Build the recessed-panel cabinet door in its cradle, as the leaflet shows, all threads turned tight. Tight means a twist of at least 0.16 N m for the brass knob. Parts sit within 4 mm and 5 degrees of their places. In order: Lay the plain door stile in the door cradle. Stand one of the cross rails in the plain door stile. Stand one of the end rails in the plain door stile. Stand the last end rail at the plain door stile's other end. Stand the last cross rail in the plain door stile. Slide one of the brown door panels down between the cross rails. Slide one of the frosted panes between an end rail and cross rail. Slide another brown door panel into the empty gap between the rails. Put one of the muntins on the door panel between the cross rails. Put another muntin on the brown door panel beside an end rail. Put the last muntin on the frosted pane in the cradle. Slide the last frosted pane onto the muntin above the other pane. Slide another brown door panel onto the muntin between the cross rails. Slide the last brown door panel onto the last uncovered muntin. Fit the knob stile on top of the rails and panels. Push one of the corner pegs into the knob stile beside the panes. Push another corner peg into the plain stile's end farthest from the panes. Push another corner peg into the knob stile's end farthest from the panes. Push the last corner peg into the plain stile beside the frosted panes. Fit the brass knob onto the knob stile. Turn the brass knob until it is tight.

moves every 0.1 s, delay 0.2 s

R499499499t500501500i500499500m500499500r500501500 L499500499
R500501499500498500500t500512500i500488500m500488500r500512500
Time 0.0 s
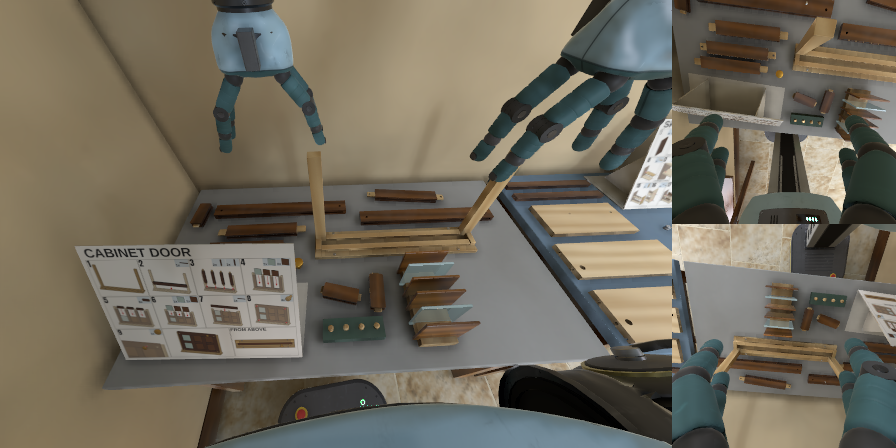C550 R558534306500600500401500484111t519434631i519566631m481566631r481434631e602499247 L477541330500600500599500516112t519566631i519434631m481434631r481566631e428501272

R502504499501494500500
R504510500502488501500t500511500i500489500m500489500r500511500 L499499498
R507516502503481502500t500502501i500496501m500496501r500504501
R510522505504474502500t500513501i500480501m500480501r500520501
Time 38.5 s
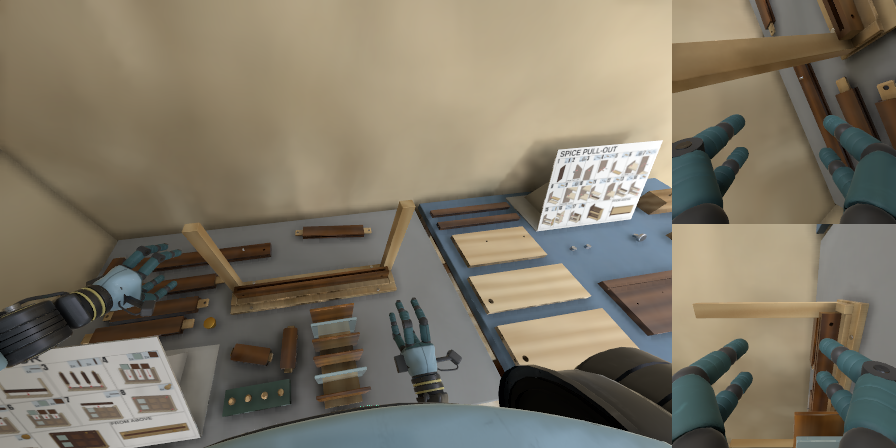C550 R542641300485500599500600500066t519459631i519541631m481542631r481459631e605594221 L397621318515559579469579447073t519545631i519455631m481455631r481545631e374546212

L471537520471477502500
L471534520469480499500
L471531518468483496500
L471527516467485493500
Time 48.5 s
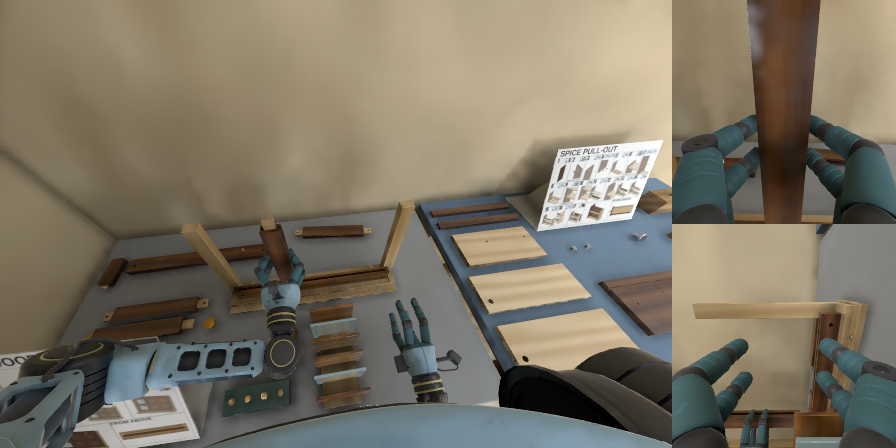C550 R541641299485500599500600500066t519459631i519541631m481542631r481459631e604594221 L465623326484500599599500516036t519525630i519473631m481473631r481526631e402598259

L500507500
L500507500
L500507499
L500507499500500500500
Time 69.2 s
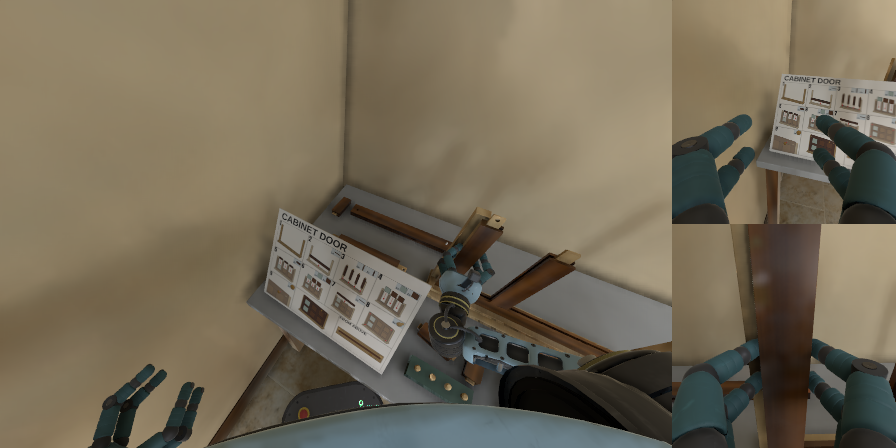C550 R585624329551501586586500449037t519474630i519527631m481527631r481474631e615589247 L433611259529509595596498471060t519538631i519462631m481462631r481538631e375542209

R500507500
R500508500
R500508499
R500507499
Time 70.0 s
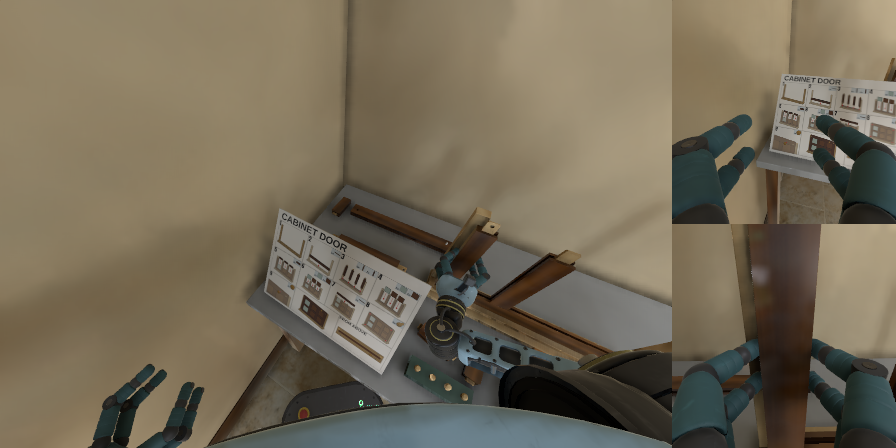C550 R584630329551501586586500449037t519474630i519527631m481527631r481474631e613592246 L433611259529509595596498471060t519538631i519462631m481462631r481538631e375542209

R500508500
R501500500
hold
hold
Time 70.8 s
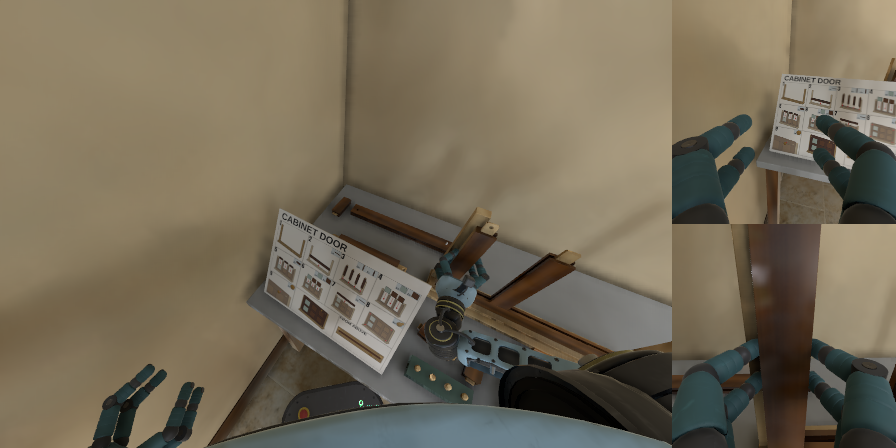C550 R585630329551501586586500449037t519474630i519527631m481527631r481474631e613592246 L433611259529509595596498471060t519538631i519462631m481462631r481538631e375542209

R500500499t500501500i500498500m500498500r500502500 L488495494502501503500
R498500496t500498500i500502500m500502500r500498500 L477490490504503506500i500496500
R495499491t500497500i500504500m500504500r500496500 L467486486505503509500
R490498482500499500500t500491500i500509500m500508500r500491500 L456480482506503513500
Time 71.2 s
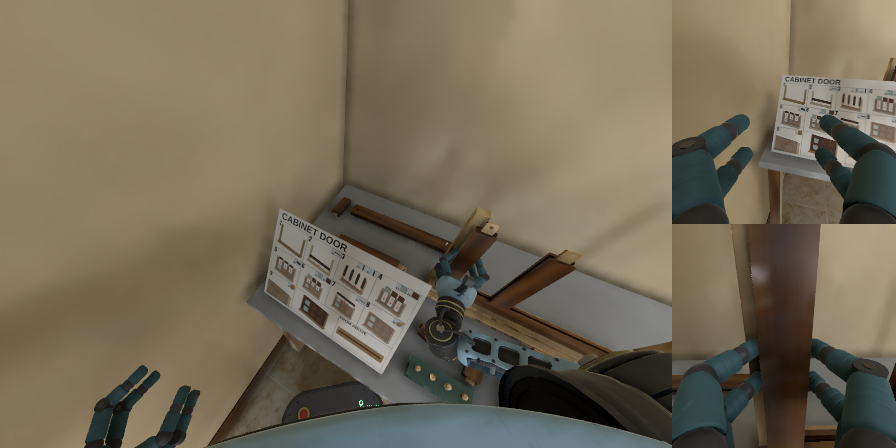C550 R585630329551501586586500449040t519473630i519529631m481529631r481473631e613592246 L430610258530508595595500470067t519542631i519459631m481459631r481541631e376541209

R486496474500498500500t500489501i500510500m500510500r500489500 L450475480506502516500
R484492467499493500500t500492501i500506500m500507500r500492500 L453472481506499516500
R484486465499488501500t500497500m500503500r500496500 L460471484505497515500
R488480468499480501500r500499500 L473475489503496512500
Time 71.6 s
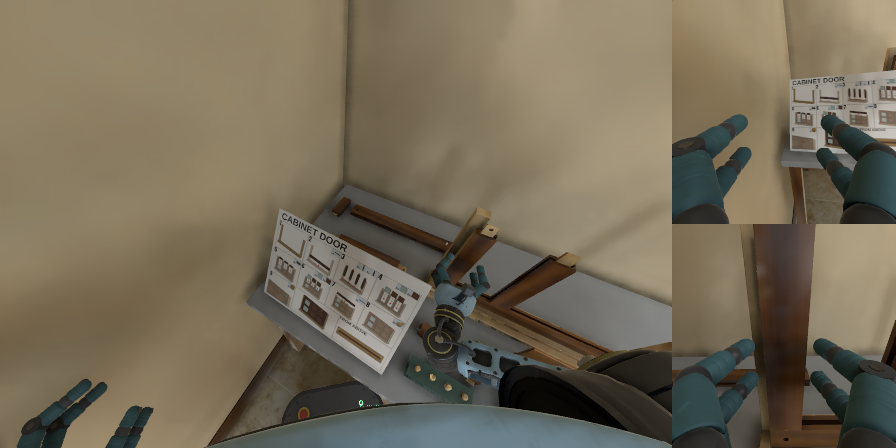C550 R581629323550501587587500450058t519463631i519537631m481537631r481464631e613592244 L416603252532507594593516467069t519543631i519458631m481458631r481542631e380527206

R493475473499474501500 L483481493501496509500e516477495
R497473478498469502500 L492488497501497505500
R499474481497466502500
R500476484497464502500
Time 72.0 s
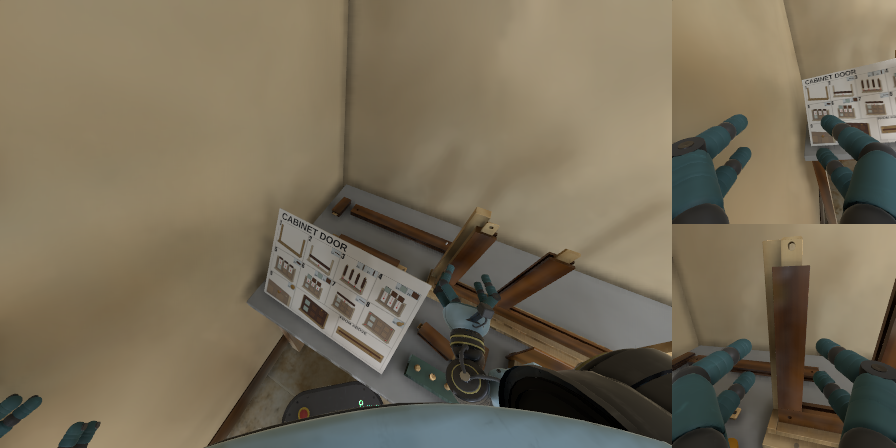C550 R577623312528503596596500472060t519462631i519538631m481538631r481462631e620579245 L406595248528509596591530471069t519543631i519458631m481458631r481542631e387516205

R500479485497463502500 L499500500500499500500
R500482486498463502500
R501485486498464502500 L500500500
R502489487498467502500
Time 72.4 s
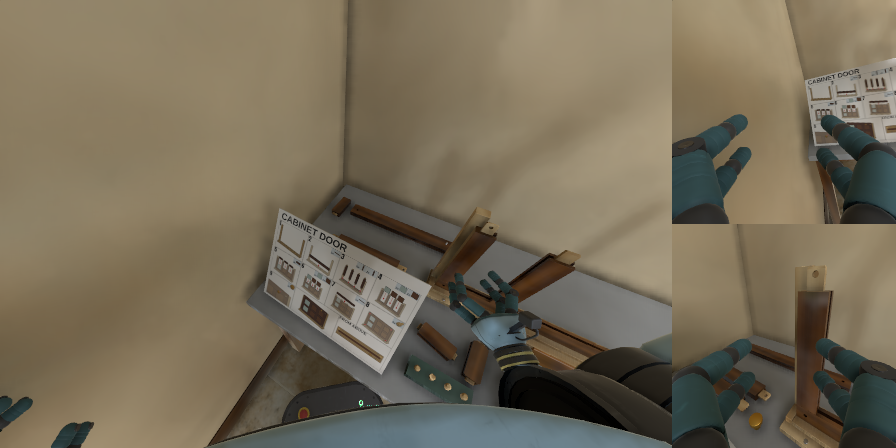C550 R576615306486507599599503514060t519462631i519538631m481538631r481462631e624550265 L406594248527508596591531472069t519543631i519458631m481458631r481542631e388514204

R502493488498471501500
R501496491498478501500
R500498494499485501500
R500499497e499496500
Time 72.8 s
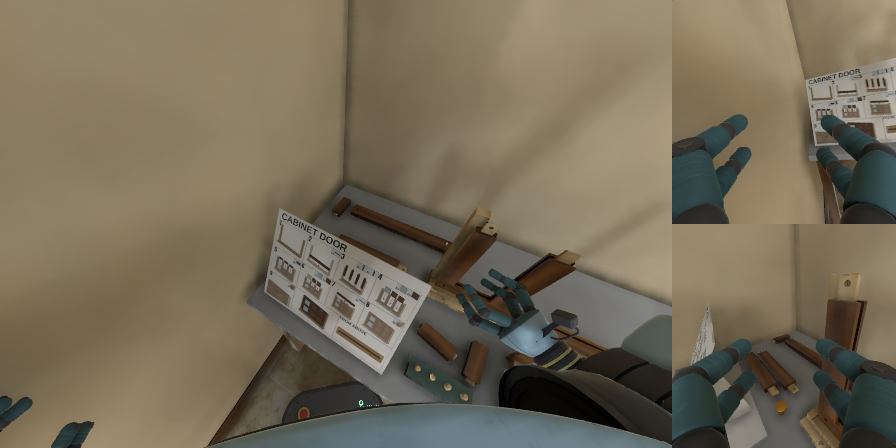C550 R575611302450509586587506549060t519462631i519538631m481538631r481462631e617536278 L406594248526508596591531472069t519543631i519458631m481458631r481542631e388514204

hold
R500500499500499500500
R500500499
hold
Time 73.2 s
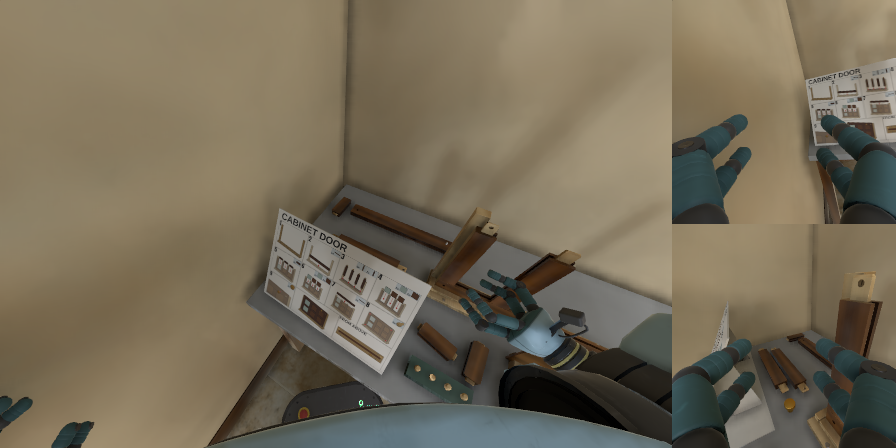C550 R575611300442509581582507558060t519462631i519538631m481538631r481462631e616534279 L406594248526508596591531472069t519543631i519458631m481458631r481542631e388514204

hold
hold
hold
L499500499
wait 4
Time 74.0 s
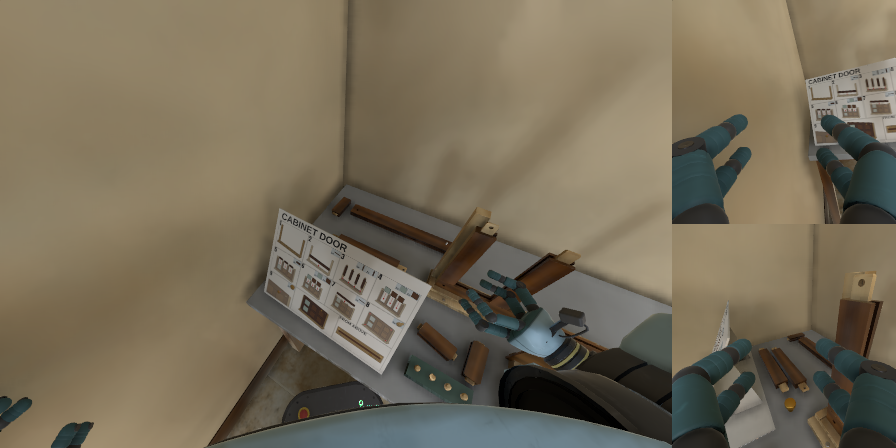C550 R575611300442509581581507558060t519462631i519538631m481538631r481462631e616534279 L405595248526508596591531472069t519543631i519458631m481458631r481542631e388514204

B500499495
B501498487
B502496477
L501500500 B502494468
B502492459
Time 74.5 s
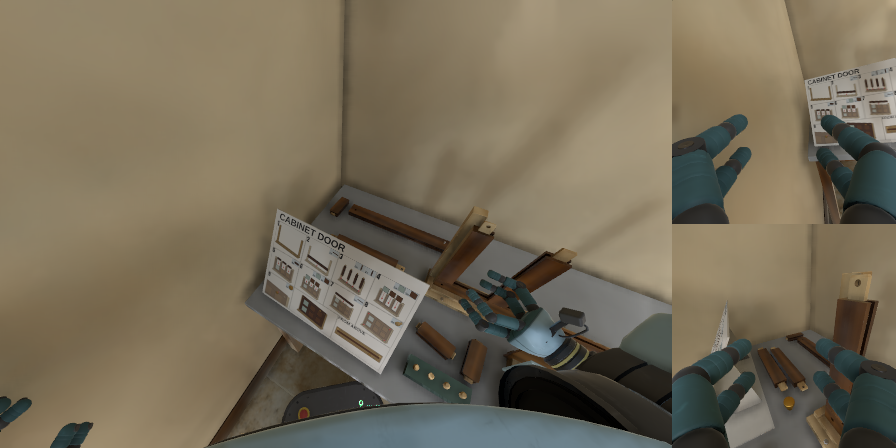C550 R575611300442509581581507558060t519462631i519538631m481538631r481462631e616534279 L406595248526508596591531472069t519543631i519458631m481458631r481542631e388514204

B503491451
B504490444
B504489437
B504487431
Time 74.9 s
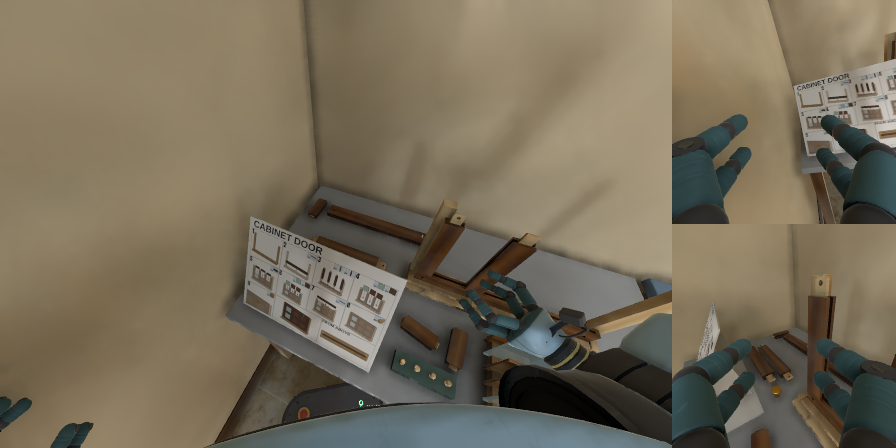C550 R575611300442509581581507558060t519462631i519538631m481538631r481462631e616534279 L406595248526508596591531472069t519543631i519458631m481458631r481542631e388514204

B504486426
B504486423
B504486420
B505485418
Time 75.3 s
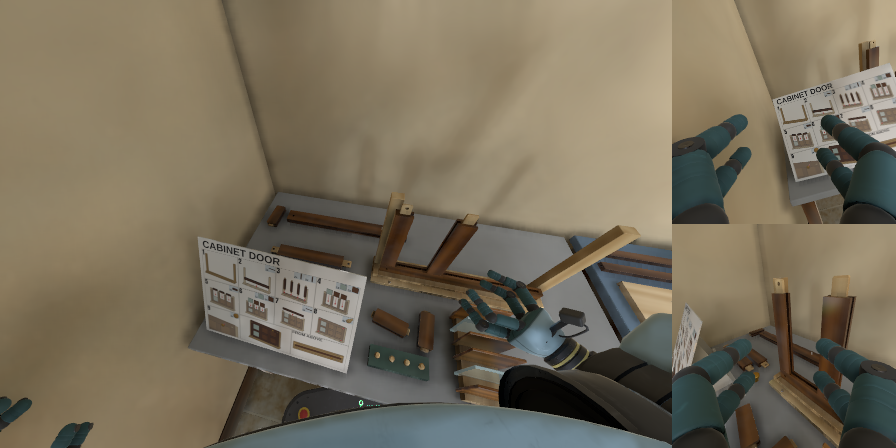C550 R575611300442510581581507558060t519462631i519538631m481538631r481462631e616534279 L406595248526508596591531472069t519543631i519458631m481458631r481542631e388514204

B505485418
B505485419
B504485420
B504486423
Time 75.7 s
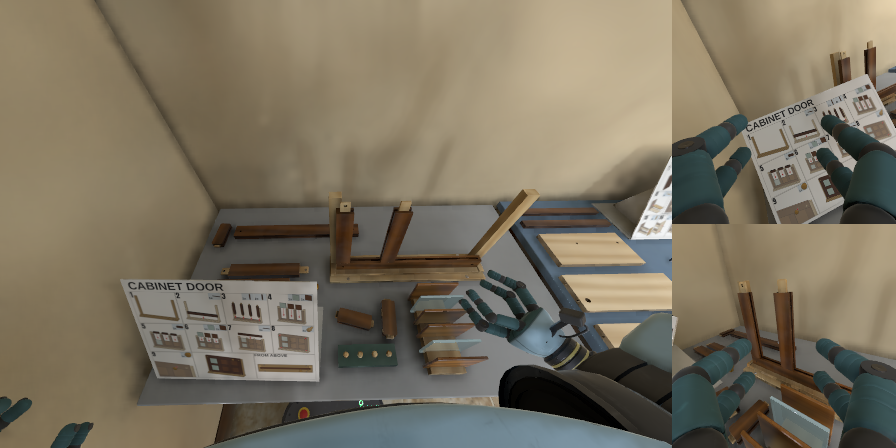C550 R575611300442510581581507558060t519462631i519538631m481538631r481462631e616534279 L406595248526508596591531472069t519543631i519458631m481458631r481542631e388514204

B504487427
B504488432
B504488438
B503490445
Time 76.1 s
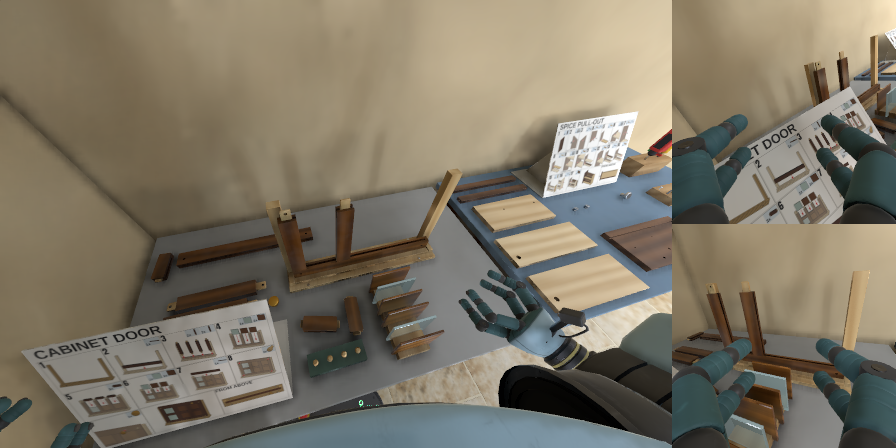C550 R575611300442509581581507558060t519462631i519538631m481538631r481462631e615534279 L405595248526509596591531472069t519543631i519458631m481458631r481542631e387514204

B503491453
B502493461
B502494470
B501496479
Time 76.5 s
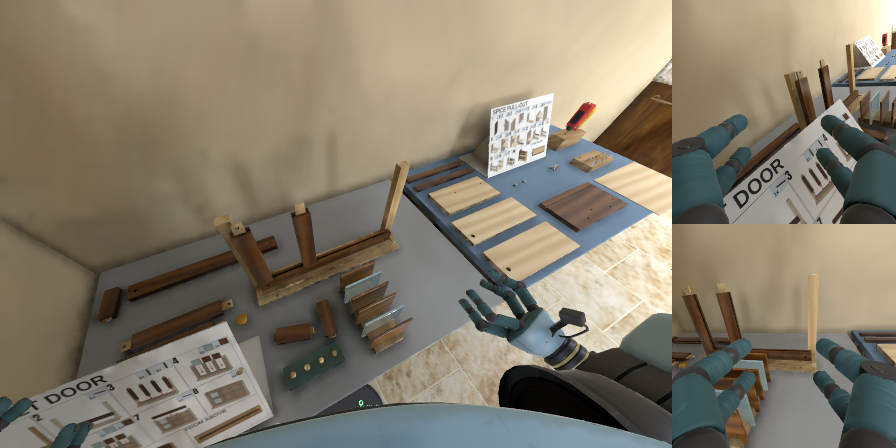C550 R575611300442510581581507558060t519462631i519538631m481538631r481462631e615534279 L405595248526509596591531472069t519543631i519458631m481458631r481542631e387514204

B501498488
hold
hold
hold
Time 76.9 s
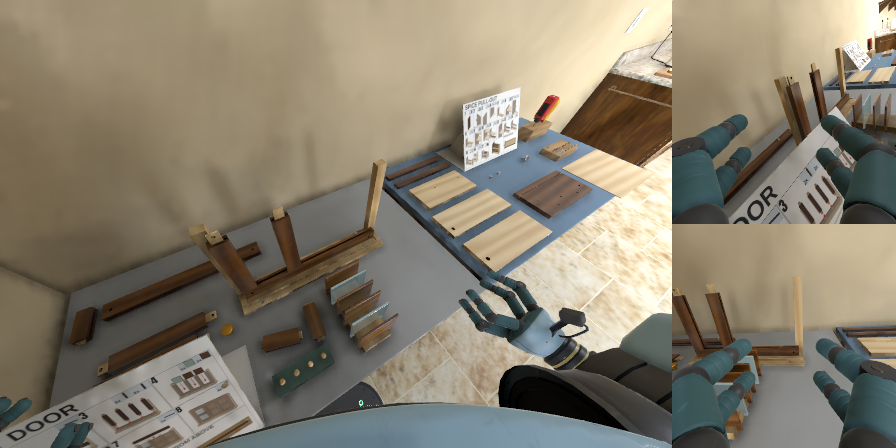C550 R575611300442509581581507558060t519462631i519538631m481538631r481462631e615534279 L405595248526509596591531472069t519543631i519458631m481458631r481542631e387514204

hold
hold
L496500504501501500500
L490499509502501501500
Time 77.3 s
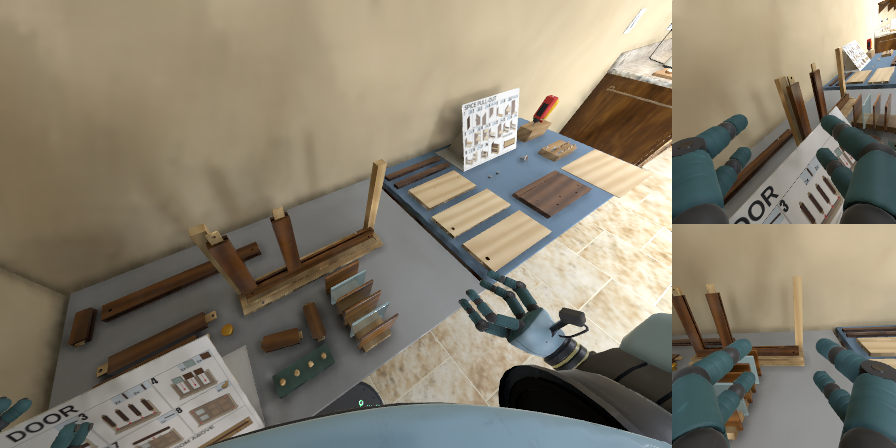C550 R575611300442509581581507558060t519462631i519538631m481538631r481462631e616534279 L406595248526508596591531472069t519543631i519458631m481458631r481542631e388514204

L481498519502502502500
L474496529502503503500
L469496541500503505500
L467497549498502508500
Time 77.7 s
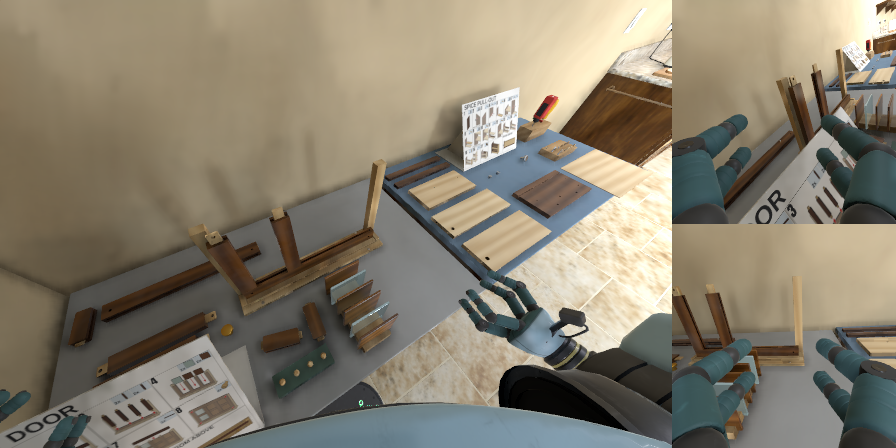C550 R575611300442509581581507558060t519462631i519538631m481538631r481462631e616534279 L403594251528507596590532472069t519543631i519458631m481458631r481542631e388515204

L468503554494500512500
L470511554490497516500
L474523550485496519500
L478534544480495521500
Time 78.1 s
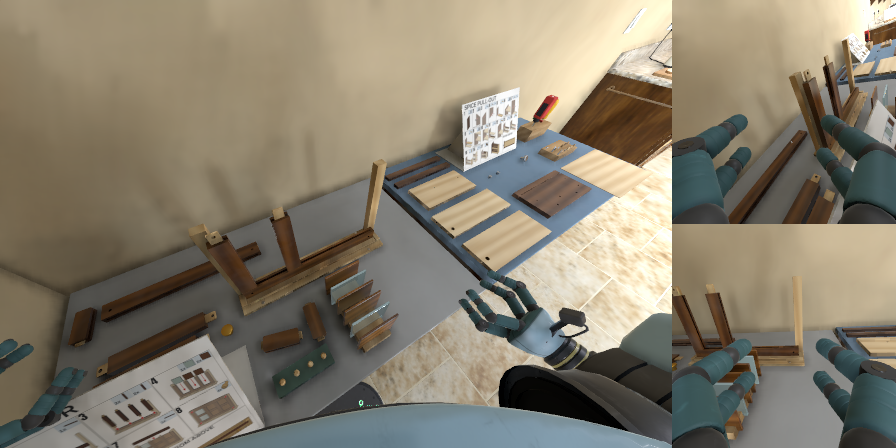C550 R575611300442509581581507558060t519462631i519538631m481538631r481462631e616534279 L392594266531511595586539467069t519543631i519458631m481458631r481542631e388513205

L482543537476495522500
L486549530473496522500
L490552523470498521500
L492552517468499519500
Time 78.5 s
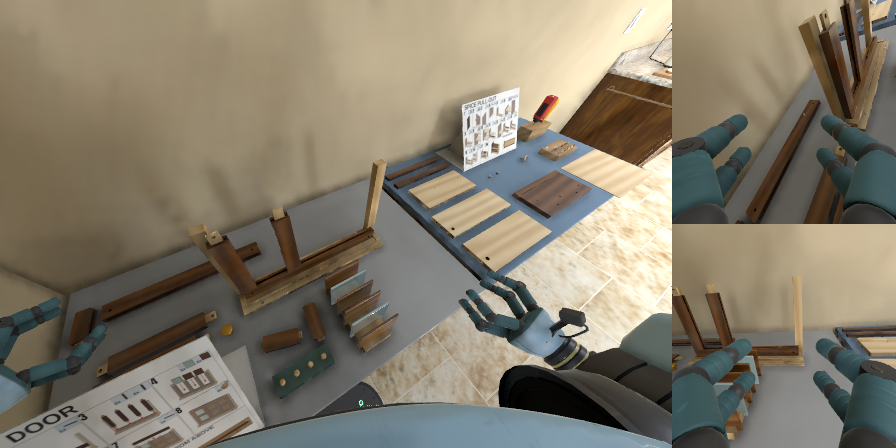C550 R575611300442510581581507558060t519462631i519538631m481538631r481462631e616534279 L384605282521536591577550462069t519543631i519458631m481458631r481542631e386514207

L494551512466500516500e485529500
L496549508466502514500e482547489
L497545506465504512500e481552495
L497541504465505511500
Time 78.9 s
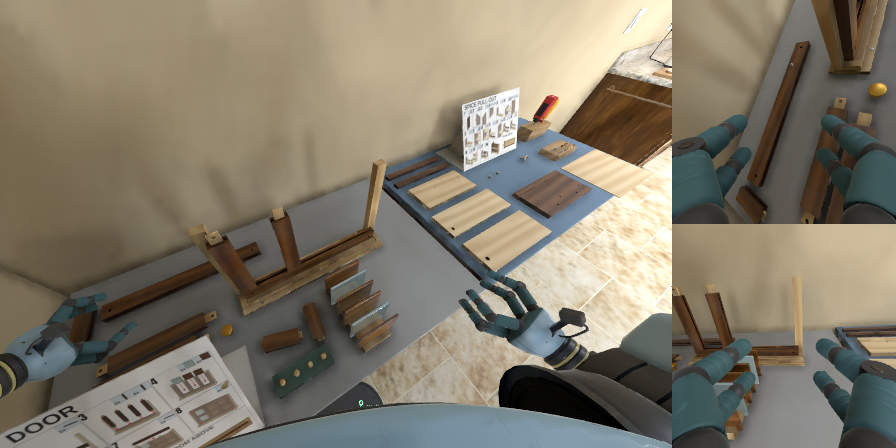C550 R575611300442510581581507558060t519462631i519538631m481538631r481462631e616534279 L380624289509569572566550445069t519543631i519458631m481458631r481542631e382521210

L495538502465505509500
L495536501466505507500
L496534499469506504500
L497532498473506502500
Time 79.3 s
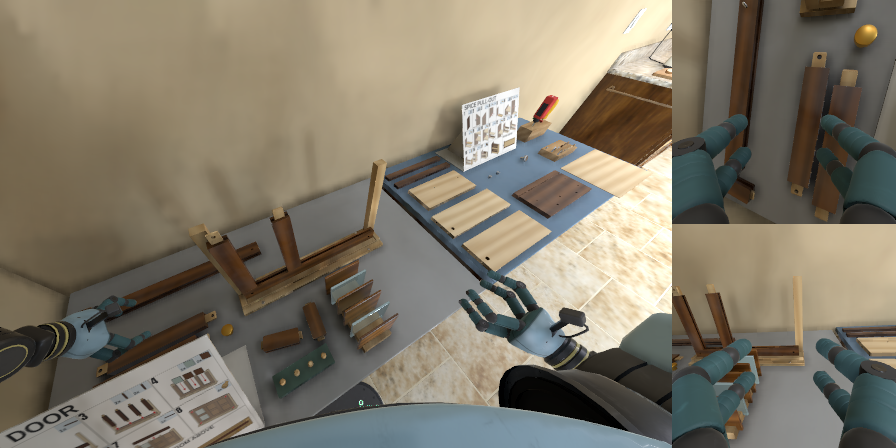C550 R575611300442510581581507558060t519462631i519538631m481538631r481462631e616533279 L379639290501592539557531424069t519543631i519458631m481458631r481542631e376538212

L498529497479505501500
L499526497485503500500
L500520498
L500515498
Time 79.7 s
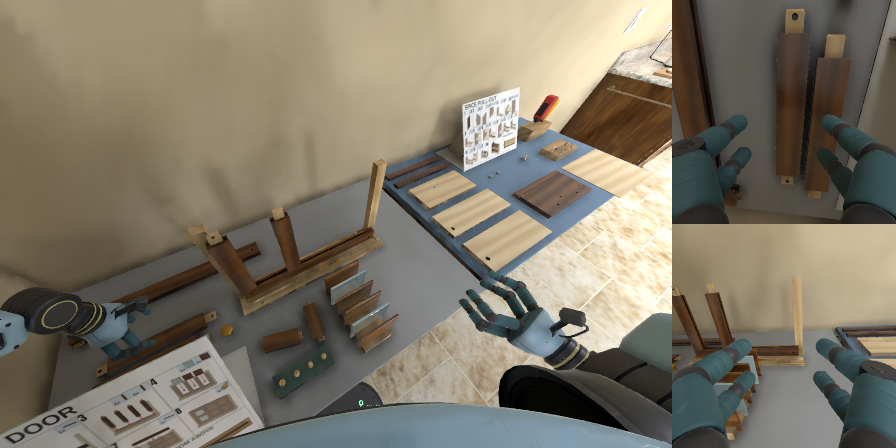C550 R575611300442510581581507558060t519462631i519538631m481538631r481462631e616533279 L377650289500600507551506414069t519543631i519458631m481458631r481542631e373553221

hold
L501504499
hold
L500500499
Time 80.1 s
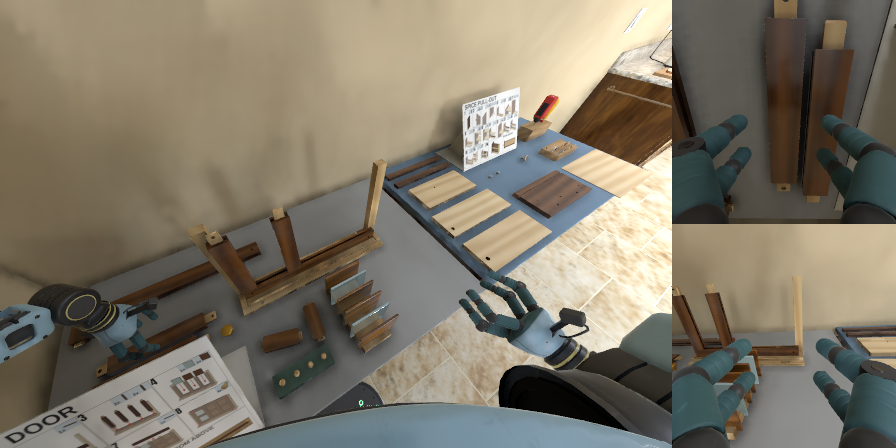C550 R575611300442510581581507558060t519462631i519538631m481538631r481462631e616533279 L377656288500600500550500414069t519543631i519458631m481458631r481542631e373559225

hold
hold
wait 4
L497509503t500497500i500504500m500504500r500495500
L495520506499501500500t500489499i500517499m500517499r500482499
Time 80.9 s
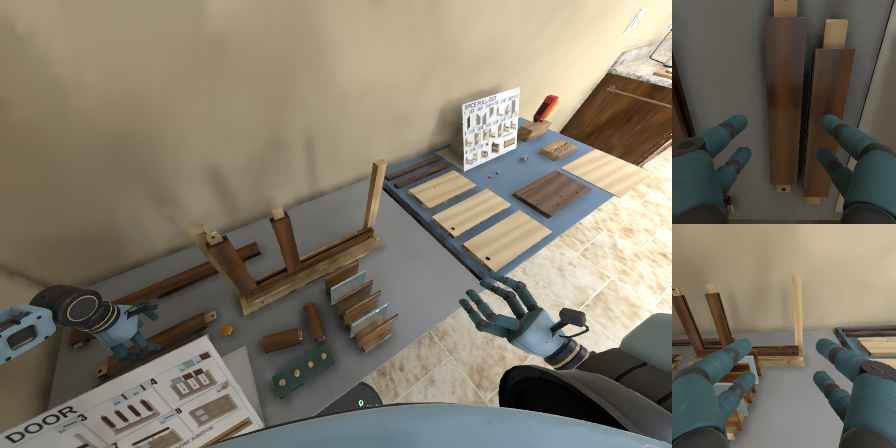C550 R575611300442510581581507558060t519462631i519538631m481538631r481462631e616533279 L377657288500600500550500414069t519543631i519458631m481458631r481542631e373559225

L494526506t500496500i500506500m500506500r500493500
L496525504t500486498i500520497m500519497r500481497
L498519501t500503500i500494500m500494500r500507500
L500513500r500508501
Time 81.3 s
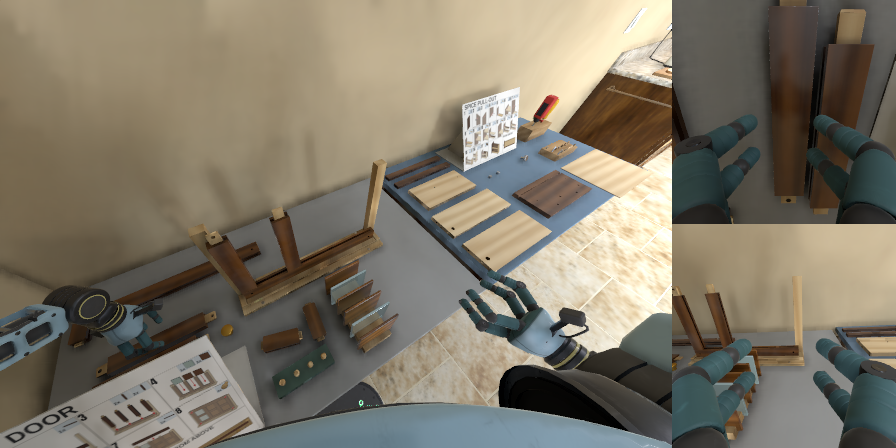C550 R575611300442510581581507558060t519462631i519538631m481538631r481462631e616533279 L375663290501600499550499413052t519536631i519467631m481468631r481532630e374564227

L500507501
L498503503
L497501505r500503500
L496500508r500503500
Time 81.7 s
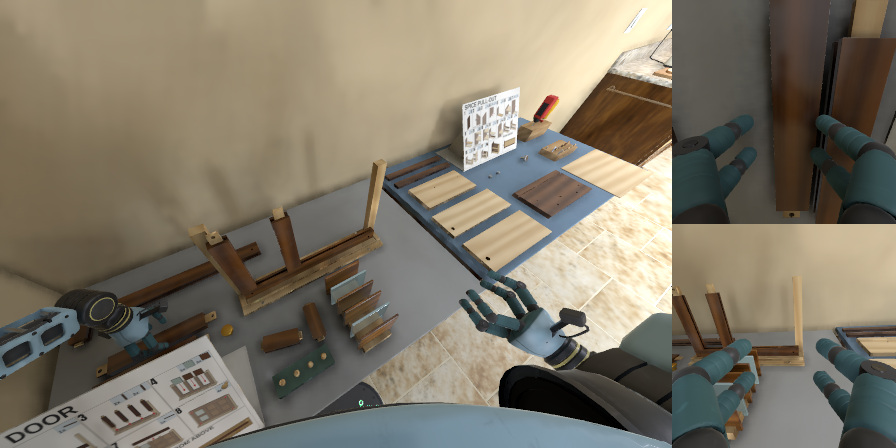C550 R575611300442510581581507558060t519462631i519538631m481538631r481462631e616533279 L375667291500600499550499413059t519538631i519463631m481463631r481536631e374568229

L494500510
L494500509
L496497506
L499495501t500499501
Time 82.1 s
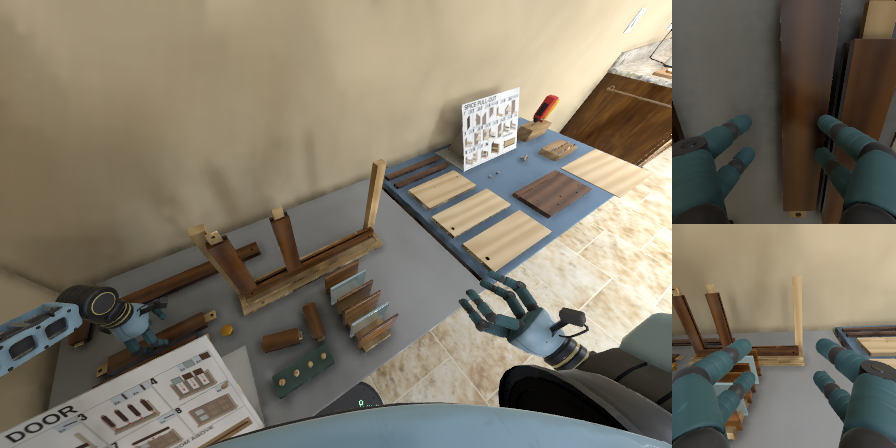C550 R575611300442510581581507558060t519462631i519538631m481538631r481462631e616533279 L373667294501600499550499413062t519540631i519462631m481462631r481540631e375569231

L502494495r500498500
L505496491
L505498492
L503499495
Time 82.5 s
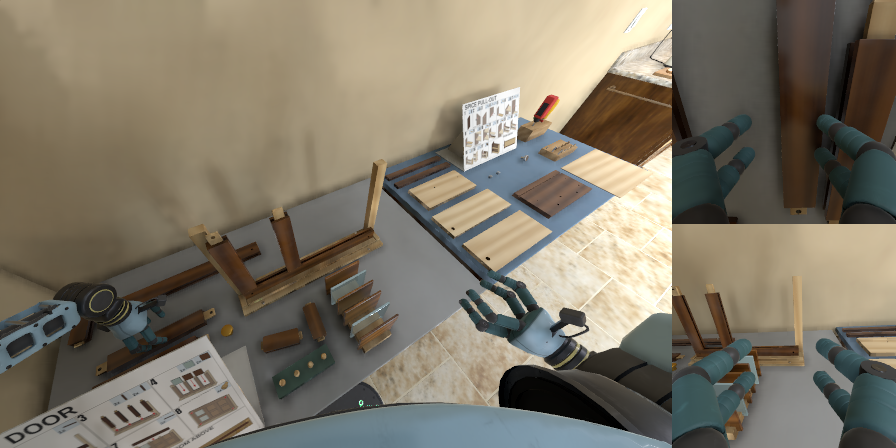C550 R575611300442510581581507558060t519462631i519538631m481538631r481462631e616533278 L373666294500600499550499413061t519539631i519462631m481462631r481540631e375569231

hold
hold
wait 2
L501502496501498500500t500498499i500505500m500504500r500495500
L502506494501497500500t500490498i500515498m500515498r500485498
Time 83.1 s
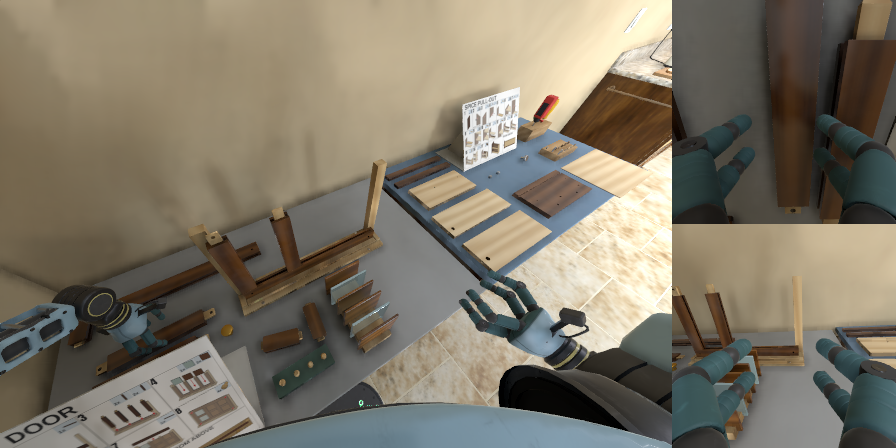C550 R575611300442510581581507558060t519462631i519538631m481538631r481462631e616533279 L374666292500600499550499413061t519539632i519462631m481462631r481539631e374568229

L502509494t500496500i500507500m500507500r500493500
L501509497500498500500t500500501i500498500m500499500r500501500
L499509501t500503501i500494501m500494501r500506501
L497510504t500502500r500507501
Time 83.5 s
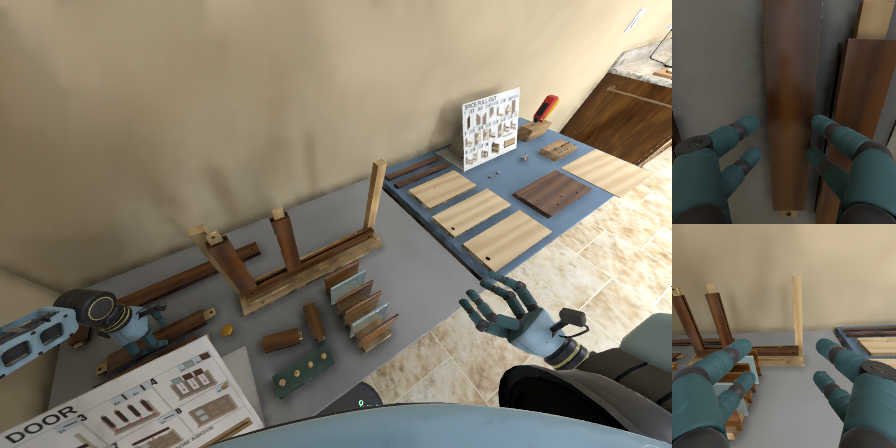C550 R575611300442510581581507558060t519462631i519538631m481538631r481462631e616533279 L375668291500600500552500414045t519532630i519471630m481471630r481530630e374568229

L495508507r500504501
L495505507r500501500
L497503505m500499500r500499500
hold
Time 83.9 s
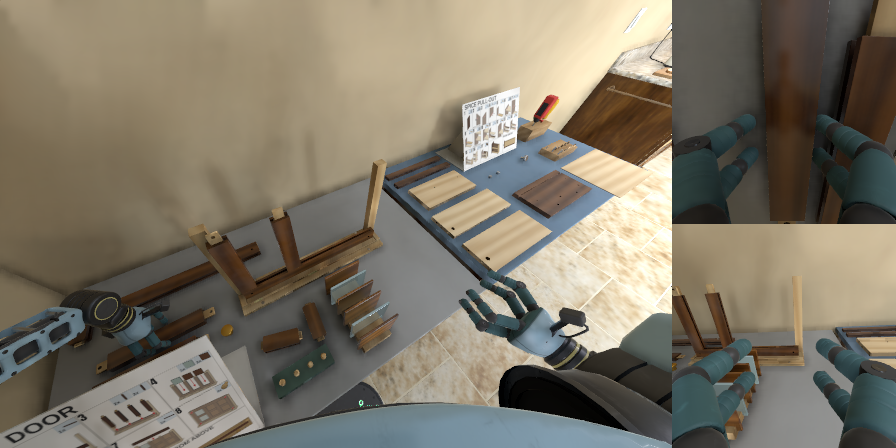C550 R575611300442510581581507558060t519462631i519538631m481538631r481462631e616533279 L374671292500600499553499415055t519536631i519465631m481465631r481537631e375570231

L501500499
L502500496
hold
hold
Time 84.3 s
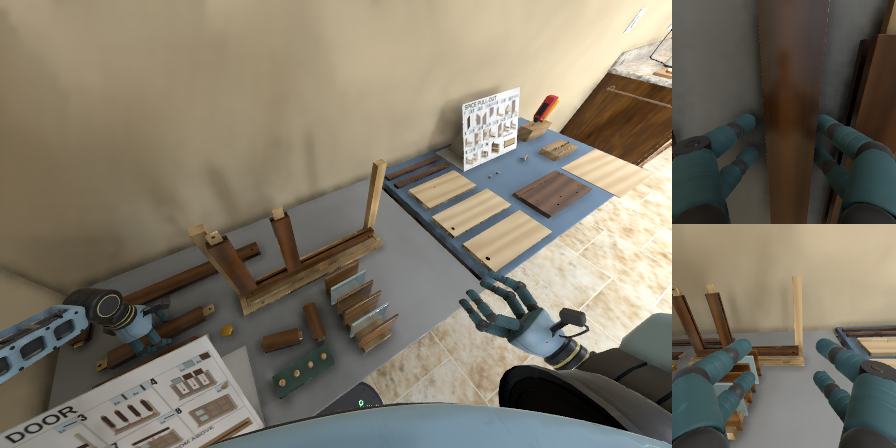C550 R575611300442510581581507558060t519462631i519538631m481538631r481462631e616533279 L373671294500600500552500415055t519536631i519465631m481465631r481536631e376572232

L501500498
hold
hold
hold
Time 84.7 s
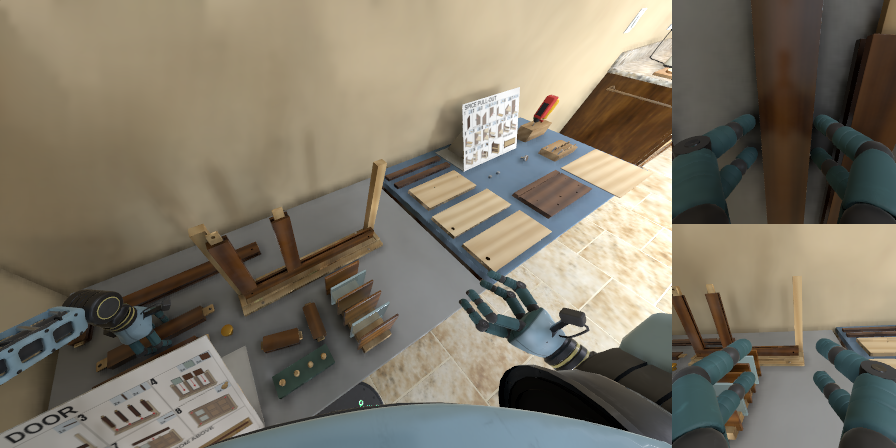C550 R575611300442510581581507558060t519462631i519538631m481538631r481462631e616533279 L374672293500600500552500415055t519536631i519465631m481465631r481536631e375571231

Lt500495500i500505500m500505500r500495500
hold
Lt500495500i500505500m500505500r500495500
Lt500495500i500505500m500505500r500495500
Lt500495500i500505500m500505500r500495500
Lt500495500i500505500m500505500r500495500
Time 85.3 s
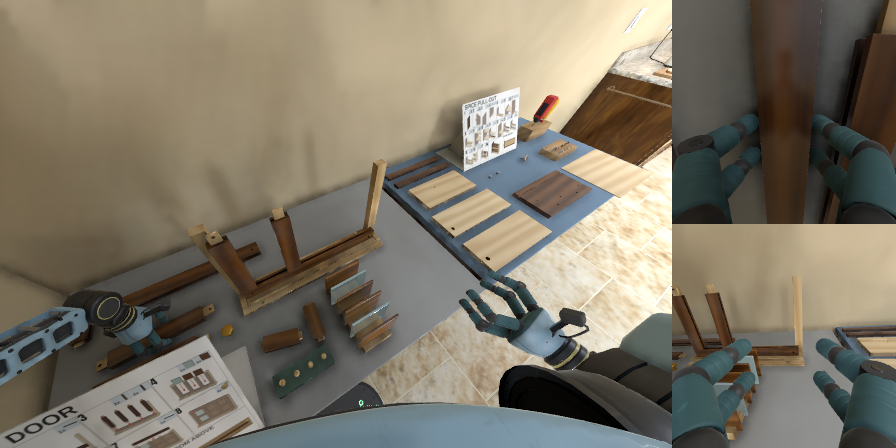C550 R575611300442510581581507558060t519462631i519538631m481538631r481462631e616533279 L374672293500600500552500415046t519531631i519469631m481469631r481532631e375571231

Lt500499500i500501500m500501500r500499500
Lt500489497i500518495m500517495r500483495
Lt500478492i500534487m500533487r500467487
Lt500471488i500543478m500542479r500457479
Lr500459479
Lm500541479r500460480
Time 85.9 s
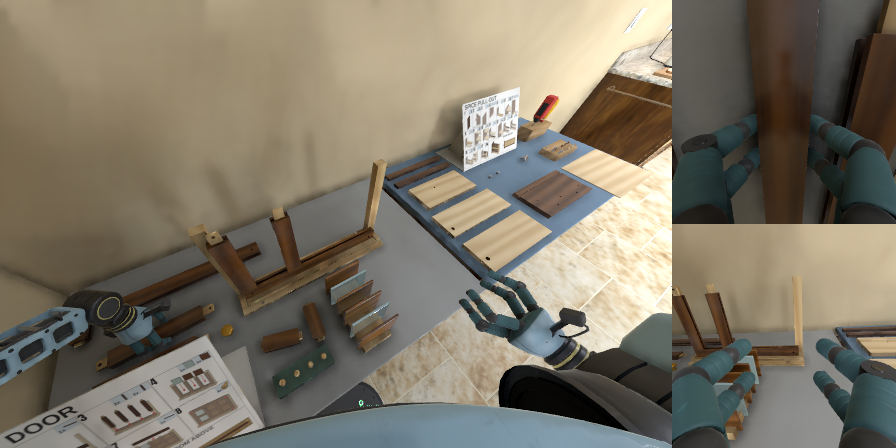C550 R575611300442510581581507558060t519462631i519538631m481538631r481462631e616533279 L374672293500600500552500415038t519527630i519473631m481473631r481527631e376571231

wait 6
L500499499
hold
L500496499
L500491499
L500482501502500499500
L501472503504499498500
L504460508508497495500
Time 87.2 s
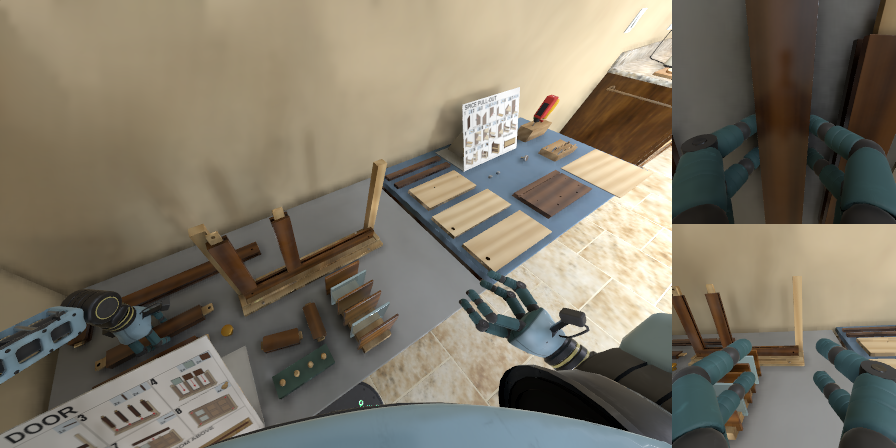C550 R575611300442510581581507558060t519462631i519538631m481538631r481462631e616533279 L374670292500600500552500415037t519526630i519473631m481473631r481527631e375571231

L507450513512495491500
L511444520517492487500
L514441527522490483500
L516439532526488481500
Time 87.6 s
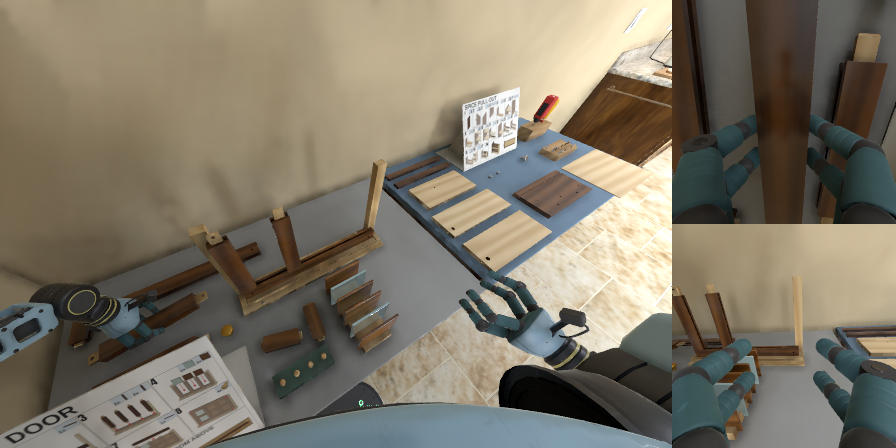C550 R575611300442510581581507558060t519462631i519538631m481538631r481462631e616534279 L375657296507599510556505417037t519526630i519473631m481473631r481527631e373563227

L517437534528486481500
L519437535528485482500
L520437536528484483500
L520437536527484484500
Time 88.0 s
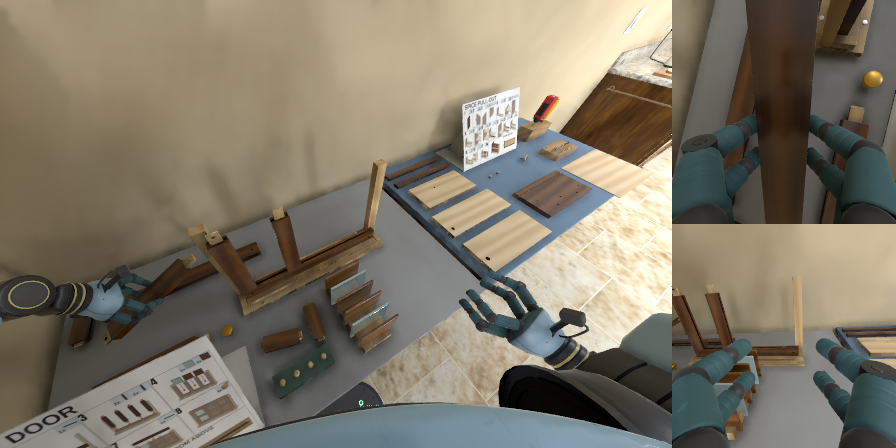C550 R575611300442509581581507558060t519462631i519538631m481538631r481462631e616534279 L381636307523589540569515429037t519526630i519473631m481473631r481527631e373550220

L520437535527483484500
L521437535527483484500
L521437534527483484500
L521437533527483483500
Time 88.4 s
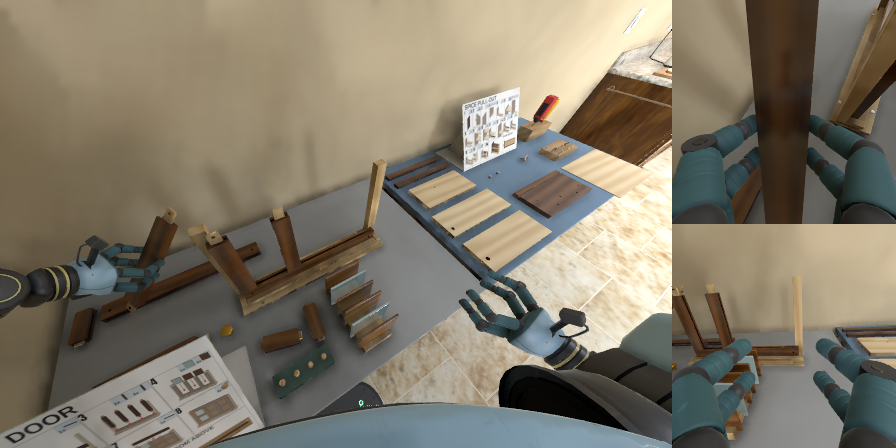C550 R575611300442510581581507558060t519462631i519538631m481538631r481462631e616533279 L388615320526567569584520449037t519526630i519473631m481473631r481527631e374542215

L521436532527483483500
L521439530526484483500
L519444526524486485500
L516454520520489487500
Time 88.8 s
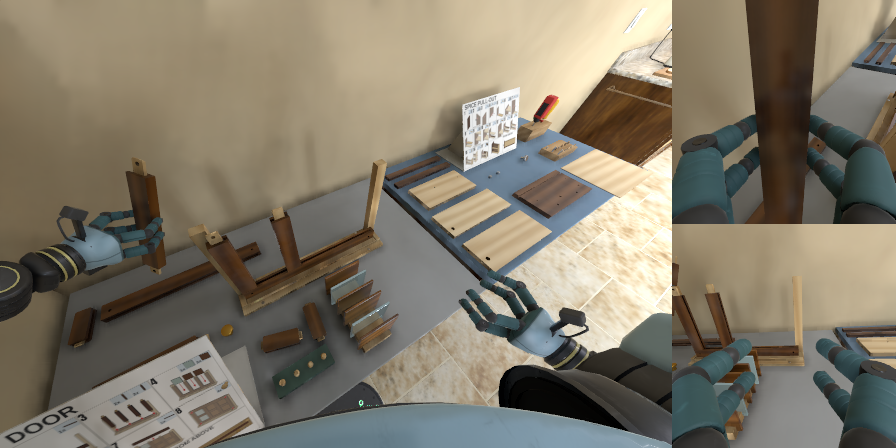C550 R575611300442510581581507558060t519462631i519538631m481538631r481462631e616533279 L394593332520537591595515473037t519526630i519473631m481473631r481527631e374543212

L512465514515492491500
L507478508510495494500
L504488503
hold
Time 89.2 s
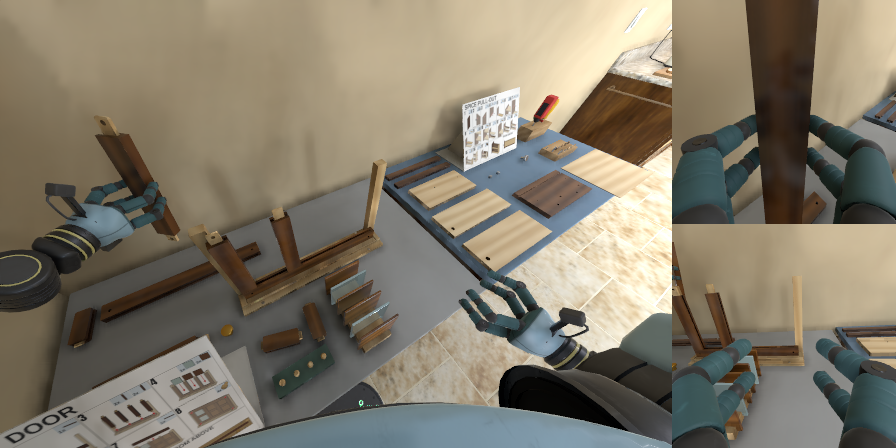C550 R575611300442510581581507558060t519462631i519538631m481538631r481462631e616533279 L399578340511514598599505488037t519526630i519473631m481473631r481527631e374547215

hold
hold
hold
B500497497
B500488490
